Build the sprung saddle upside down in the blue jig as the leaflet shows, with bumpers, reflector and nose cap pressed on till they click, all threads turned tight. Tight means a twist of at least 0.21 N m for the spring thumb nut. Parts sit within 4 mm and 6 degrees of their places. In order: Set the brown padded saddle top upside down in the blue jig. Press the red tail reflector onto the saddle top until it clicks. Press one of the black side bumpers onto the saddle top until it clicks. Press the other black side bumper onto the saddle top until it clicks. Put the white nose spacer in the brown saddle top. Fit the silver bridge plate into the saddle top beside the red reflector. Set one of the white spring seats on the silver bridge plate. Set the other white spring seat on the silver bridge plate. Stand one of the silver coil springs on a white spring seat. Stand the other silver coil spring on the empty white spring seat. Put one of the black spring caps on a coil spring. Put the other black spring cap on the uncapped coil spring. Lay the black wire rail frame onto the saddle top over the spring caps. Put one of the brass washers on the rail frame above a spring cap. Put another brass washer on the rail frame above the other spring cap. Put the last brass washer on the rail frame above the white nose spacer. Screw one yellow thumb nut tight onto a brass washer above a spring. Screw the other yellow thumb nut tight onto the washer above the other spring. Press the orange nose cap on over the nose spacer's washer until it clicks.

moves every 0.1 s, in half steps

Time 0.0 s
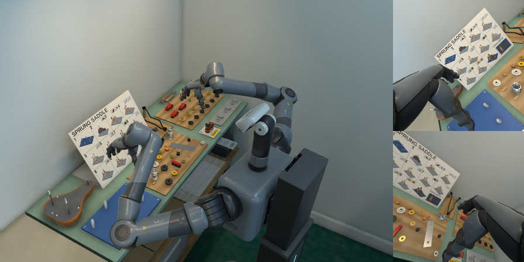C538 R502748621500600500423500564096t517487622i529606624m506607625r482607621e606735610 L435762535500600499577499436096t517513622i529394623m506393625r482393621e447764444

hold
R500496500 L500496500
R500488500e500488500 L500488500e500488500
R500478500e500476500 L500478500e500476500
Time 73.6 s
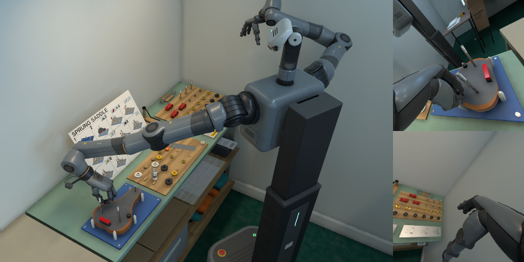C538 R573699695500600500447500585096t517487622i529606623m506607625r482607621e669686651 L412803514503600498400503505007t517465624i525441625m506439624r486457556e467725526

hold
Le496500513
Le495500525
L502498500
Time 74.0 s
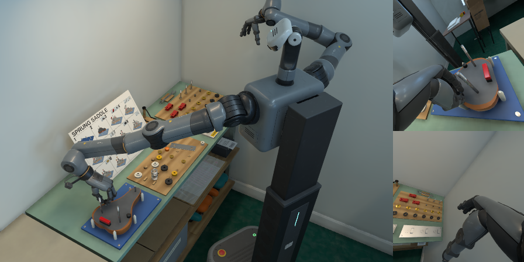C538 R573699695500600500447500585096t517487622i529606623m506607625r482607621e669686651 L412803515503600498400503505007t517465624i525441625m506439624r486457556e467725529

hold
hold
hold
hold
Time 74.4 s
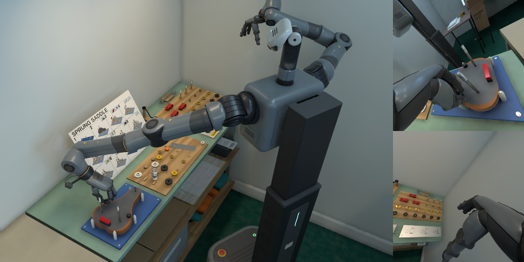C538 R573699695500600500447500585096t517487622i529606623m506607625r482607621e669686651 L412803515503600498400503505007t517465624i525441625m506439624r486457556e467725531

hold
hold
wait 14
L498488500e500488427
L498470500e500474395
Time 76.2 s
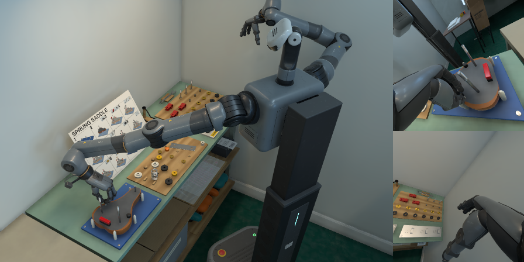C538 R573699695500600500447500585096t517487622i529606623m506607625r482607621e669686651 L412802515503600497400503505007t517465624i525441625m506439624r486457556e467724525

L509462507500498500500t503472488i499516493m500515493e500466415
L518466528502492500500t504469486i499518493m500516492e505464435
L529470552502486500500t504466484i498519492m500518491
L541478575502480500500
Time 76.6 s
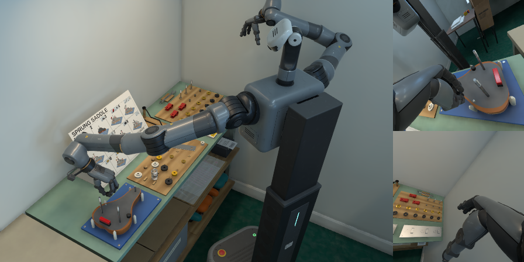C538 R573699695500600500447500585096t517487622i529606623m506607625r482607621e669686651 L416795520503600497400503500007t516464623i524442625m506439624r486457556e468716508

L550482588502476500500
L555484591502474500500t506466484
L555484593502474500500
L553486594502474500500
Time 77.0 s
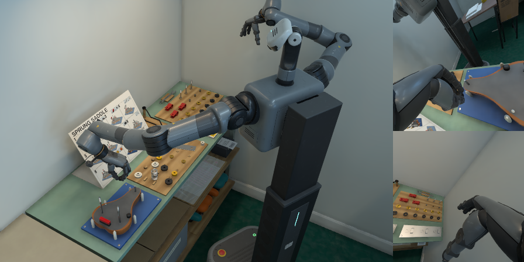C538 R573699695500600500447500585096t517487622i529606623m506607625r482607621e669686651 L427792540503600498402502482007t516464624i524442625m506439624r486457556e470710501

L554486596504472499500
L554484596504472497500
L556484595504474497500
L556484595504476497500
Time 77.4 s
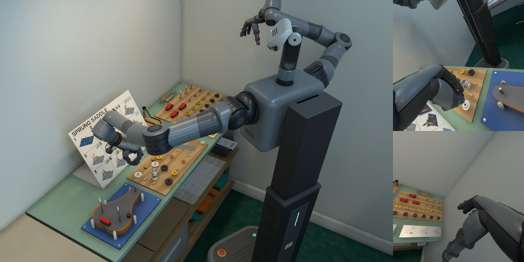C538 R573699695500600500447500585096t517487622i529606623m506607625r482607621e669686651 L439789561504600499407503463007t516464624i524442625m506439624r486457556e471707499

L552486588502476498500
L547490578502478498500
L537502562502484498500
L522518539502490500500
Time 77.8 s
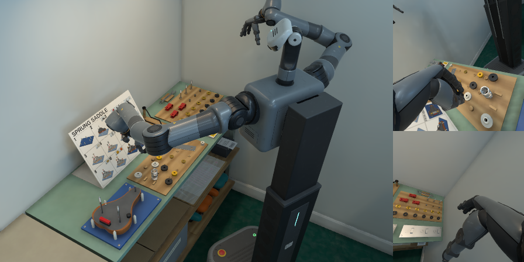C538 R574699695500600500447500585096t517487622i529606623m506607625r482607621e669686651 L449787577505600500414504449007t516464624i524442625m506439624r486457556e470709500

L509524521500494500500t507468485i499517492m500517491
Lt506475490i499514494m500514493
L500504500i499513495m500514494
Lt505475490m500513494
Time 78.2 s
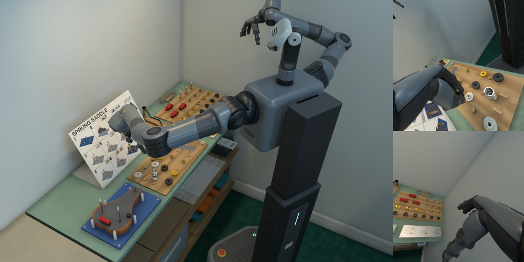C538 R573699695500600500447500585096t517487622i529606623m506607625r482607621e669686651 L450790580505600500415504447007t517465624i524442625m506440624r486457556e470712501

hold
hold
Le506522497
L500500500e513540492
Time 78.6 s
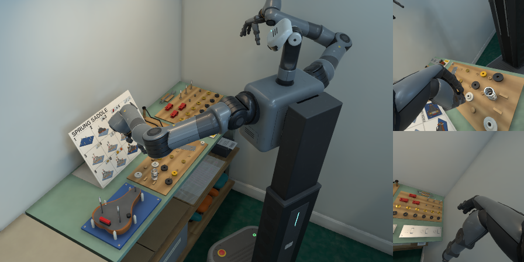C538 R573699695500600500447500585096t517487622i529606623m506607625r482607621e669686651 L451790580505600500415504447007t518465624i525442625m506440624r486457556e471713501

Le515548494
Le514540496
hold
hold
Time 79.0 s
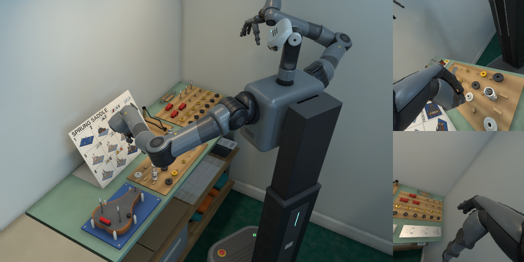C538 R573699695500600500447500585096t517487622i529606623m506607625r482607621e669686651 L451790580505600500415504447007t518465624i525442625m506440624r486457556e473721500

L500490500t502475490i499514494
L500478500
L502476500
L502478500
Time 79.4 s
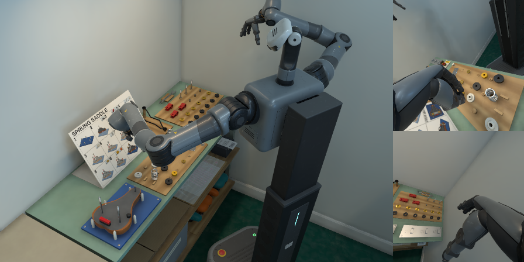C538 R573699695500600500447500585096t517487622i529606623m506607625r482607621e669686651 L451787580505600500415504447007t517465624i524442624m506440624r486457556e473719499

L500486500
hold
hold
hold
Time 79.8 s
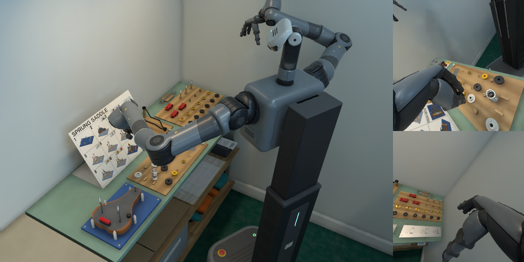C538 R573699695500600500447500585096t517487622i529606623m506607625r482607621e669686651 L451785580505600500415504447007t517465624i524442624m506440624r486457556e473718499

hold
Le494486503
Le488464504
Le487456506
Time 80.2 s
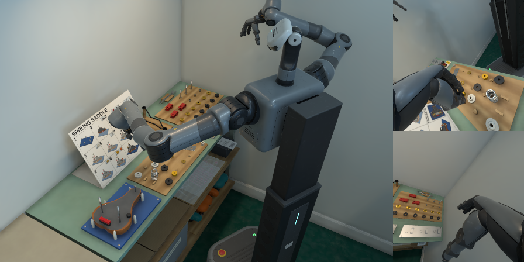C538 R573699695500600500447500585096t517487622i529606623m506607625r482607621e669686651 L451785580505600500415504447007t517465624i524442624m506440624r486457556e472715499

Le491468505
hold
hold
hold
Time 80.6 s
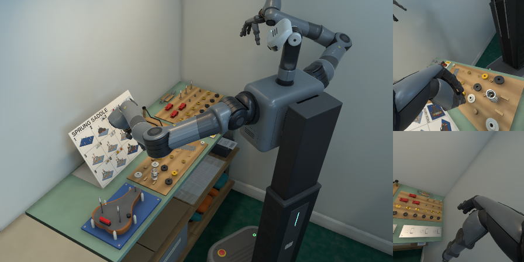C538 R573699695500600500447500585096t517487622i529606623m506607625r482607621e669686651 L451785580505600500415504447007t517465624i524442624m506440624r486457556e471711500

L489502481502502500500
L479508463
L468512446500504498500
L460514433500506498500
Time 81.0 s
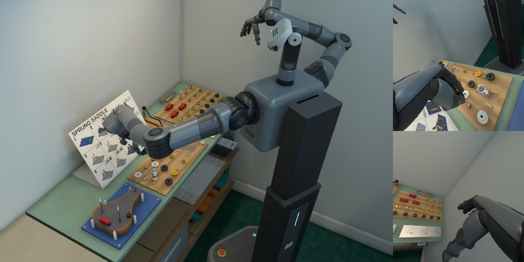C538 R573699695500600500447500585096t517487622i529606623m506607625r482607621e669686651 L445787571506600501414505449007t517465624i524442624m506440624r486457556e472710498

L455518421500508498500
L452520416500508500500e503500494
L450520414500508500500t504472488i499515494m500514493e502500498
L448518412498508498500t504470487i499516494m500515493
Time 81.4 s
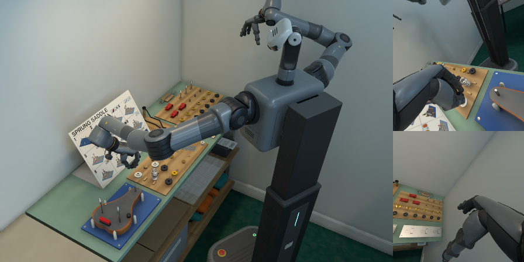C538 R573699695500600500447500585096t517487622i529606623m506607625r482607621e669686651 L434791552507600501411506454007t517465624i524442624m506440624r486457556e472710497

L450518414498508498500t504468486i499517493m500516492
L450516414500508500500t505466483i499519492m500517491
L448516412500508500500
L448516414498508500500
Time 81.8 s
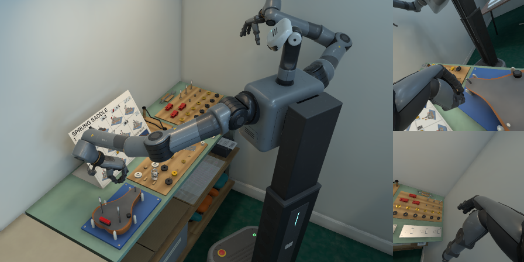C538 R573699695500600500447500585096t517487622i529606623m506607625r482607621e669686651 L423795533508600501409508459007t517464624i524442625m506440624r486457556e472715500

L453514420498508500500
L456514427498506500500
L462514441498504500500
L479510467498504500500
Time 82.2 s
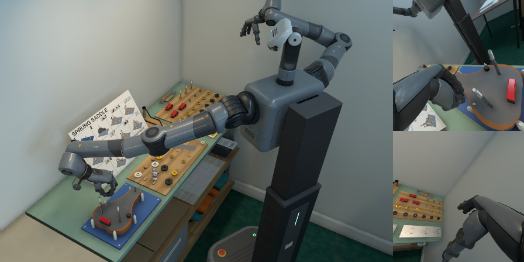C538 R573699695500600500447500585096t517487622i529606623m506607625r482607621e669686651 L414797518508600502408508463007t517464623i524442625m506440624r486457556e468721515

L494504489e485504571
Le491498538
hold
hold
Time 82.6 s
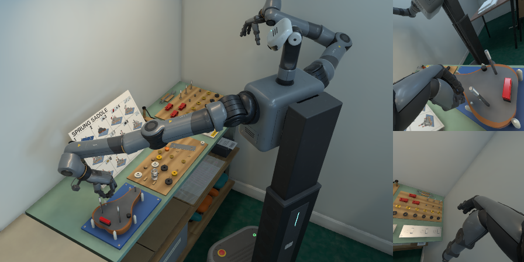C538 R574699695500600500447500585096t517487622i529606623m506607625r482607621e669686651 L414798518508600500407508464007t517464623i524442625m506440624r486457556e466721524

hold
hold
L500500502500504500500e499506510
L502500502e499510510
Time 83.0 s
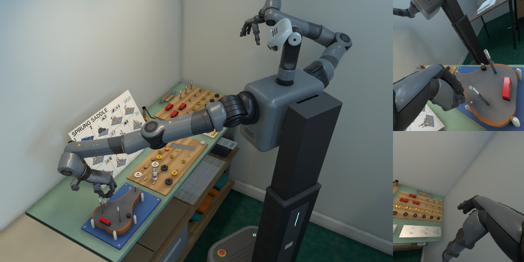C538 R573699695500600500447500585096t517487622i529606623m506607625r482607621e669686651 L414798518508600501407508465007t517464623i524442625m506440624r486457556e466722525

L502500500500502498500e503504504
L502500498
hold
hold
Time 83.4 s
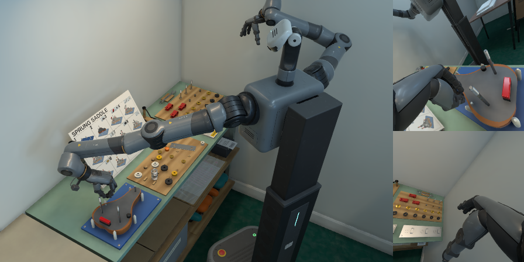C538 R573699695500600500447500585096t517487622i529606623m506607625r482607621e668686651 L414798518509600500406508466007t517464623i524442625m506440624r486457556e466722525

Le503500495
hold
hold
hold
hold
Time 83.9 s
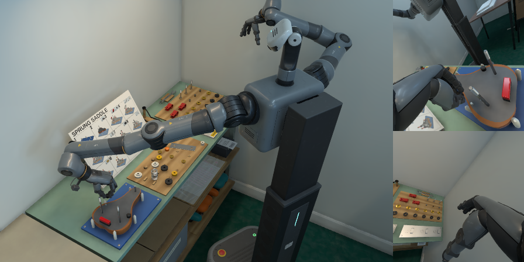C538 R573699695500600500447500585096t517487622i529606623m506607625r482607621e668686651 L414798518509600500406508466007t517464623i524442625m506440624r486457556e467722525

R500502500 Le498496518
R500510500 Le493496539
R500520500e500518500 Le492500545
R500526502e500524500 Le492502542
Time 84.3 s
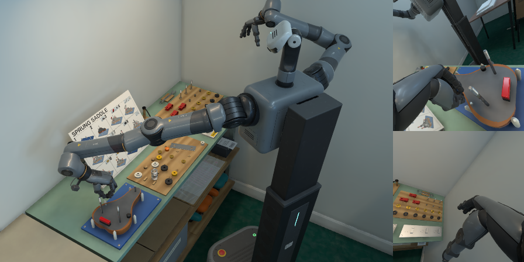C538 R573702695500600500447500585096t517487622i529606623m506607625r482607621e669688651 L414798518508600500406508466007t517464623i524442625m506440624r486457556e465722531

R500524502e500524500 L502500500
R502520500e500522500 Le497506523
R502512498
hold
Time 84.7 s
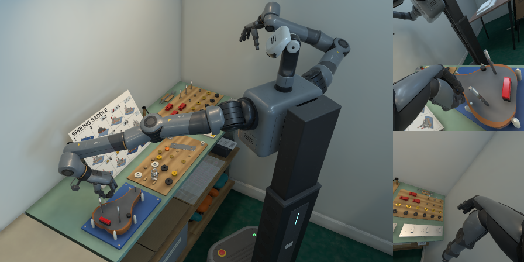C538 R573706695500600500447500585096t517487622i529606623m506607625r482607621e669692651 L414798518508600500406508466007t517464623i524442625m506440624r486457556e464723536

hold
hold
hold
R500498500
R500488500e500490500 L500490500e500488502
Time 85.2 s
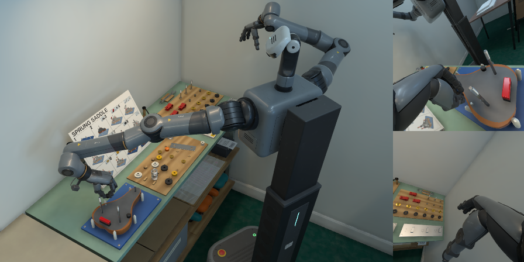C538 R573706695500600500447500585096t517487622i529606623m506607625r482607621e669692651 L414798518509600500406508466007t517464623i524442625m506440624r486457556e464723536

R500472500e498476502 L500472500e499472506
R502458500e496468503 L500456500e499462504
R502454500e498462502 L502454500e500458502
R500456500e500456500 L502456500e500458500
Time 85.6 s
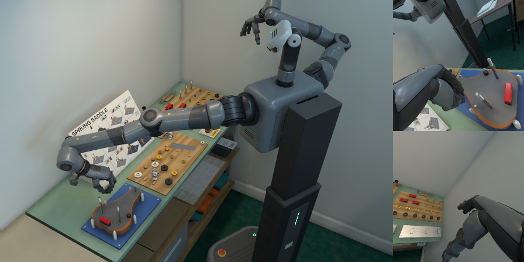C538 R574697695500600500447500585096t517487622i529606623m506607625r482607621e668686652 L414790518509600500406508466007t517464623i524442625m506440624r486457556e464715537

R500458498e500454500 L500458500e500458500
R500468498e504460497 L500468500e502464498
R500484500e504474497 L500484500e501478494
Le503494494
